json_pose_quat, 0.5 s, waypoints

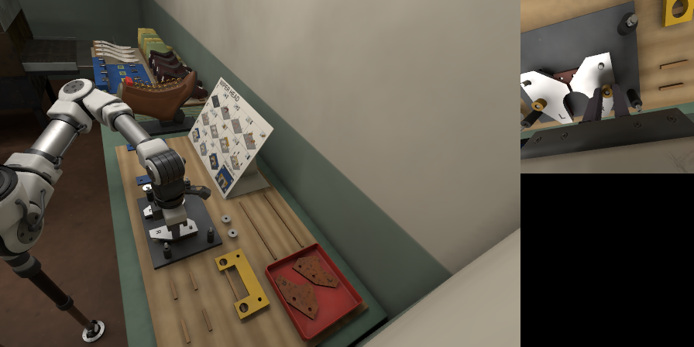R 555 -13 65, 0 -1 -100, 11 -99 1, 19. Base. Camera 533 -443 649, 39 65 -65, 91 -40 15
{"arm": {"position": [0.555, -0.013, 0.065], "rotation": [0.005, 0.999, 0.054, 0.000], "gripper": 0.019}, "base": [0.000, 0.000, 0.000]}

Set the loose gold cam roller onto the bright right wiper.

{"arm": {"position": [0.555, -0.013, 0.064], "rotation": [0.004, 0.999, 0.052, 0.001], "gripper": 0.032}}
